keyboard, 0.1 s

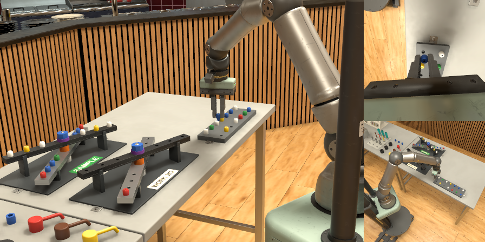R 100 523 1559, 0 100 0, -96 0 28, 15. Base. Camera 1422, -1 33 94, 100 4 0

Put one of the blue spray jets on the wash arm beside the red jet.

> a12 r3 s19 x15
